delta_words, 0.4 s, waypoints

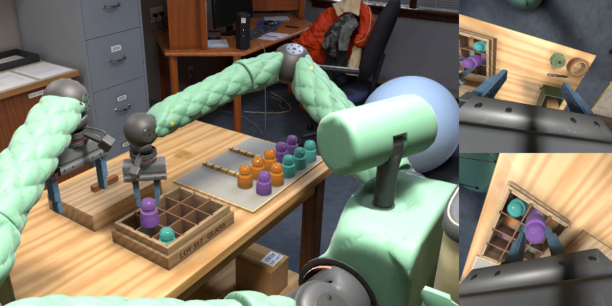R -231 732 1229, 0 100 0, -99 0 -13, 40. L -321 557 965, 0 100 0, -58 0 -81, 110. Base. Camera 883, -1 43 90, 100 2 0

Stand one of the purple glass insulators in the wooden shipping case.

R down 18 near 1 close 40 L right 0 B500500500
